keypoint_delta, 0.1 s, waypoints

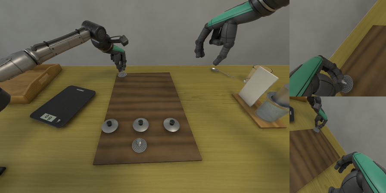R 194 145 332, 0 100 1, -45 0 89, 43, tips 15 18 124, 23 77 126, 7 75 125, -10 40 66, -22 39 59. L -124 294 527, 0 100 0, -33 1 -94, 3, tips 14 -37 125, 25 -57 126, 6 -54 125, -10 -41 58, -21 -40 52. Base. Head 0 24. Camera 530, 0 68 73, 100 0 0

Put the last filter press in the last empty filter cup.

R451537459500499515499499487t500506500i500492500m500493500r500500499l500500500 L474450461502501505499501496t503491497i498508497m501501500r500500500l500500500 B500500500 E498500
